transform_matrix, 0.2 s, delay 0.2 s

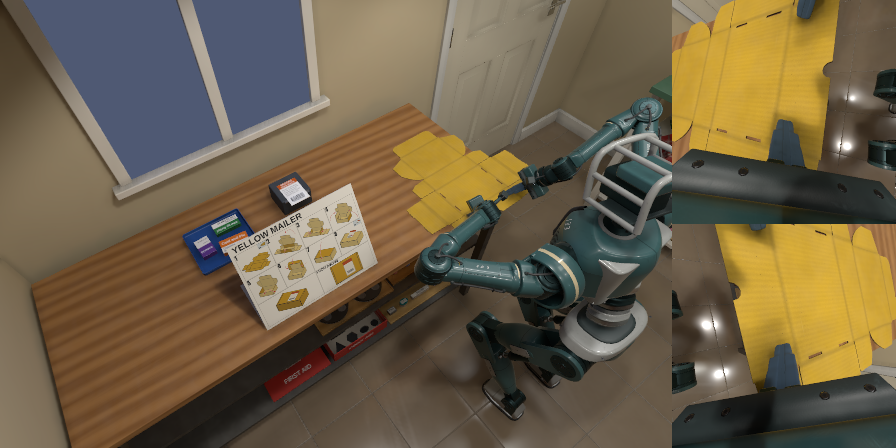R 399 -85 878, 52 34 -79, 83 1 55, 0. L 399 89 880, 46 -43 -78, -85 4 -52, 0. Base. Camera -163 1001 2095, 53 -31 -79, -56 -83 -5
right matrix: -0.199 0.833 0.516 0.399 0.940 0.013 0.341 -0.085 0.277 0.553 -0.786 0.878; gripper: 0.000
left matrix: -0.254 -0.852 0.458 0.399 -0.903 0.039 -0.428 0.089 0.347 -0.522 -0.779 0.880; gripper: 0.000
base: 0.000 0.000 0.000

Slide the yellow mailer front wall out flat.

right matrix: -0.158 0.917 0.366 0.365 0.958 0.052 0.282 -0.075 0.239 0.395 -0.887 0.872
left matrix: -0.279 -0.884 0.374 0.377 -0.893 0.096 -0.440 0.098 0.353 -0.457 -0.816 0.877
